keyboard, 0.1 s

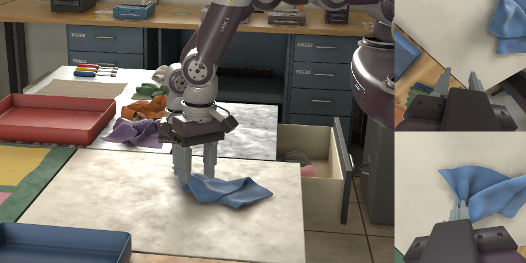R -31 602 1380, 1 100 0, 99 -1 -11, 4. L 8 516 1159, -1 100 1, 86 0 50, 45. Base. Camera 1456, 1 34 94, 100 -2 0

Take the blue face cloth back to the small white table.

R> a3 f6 z2 L> a1 f2 w4
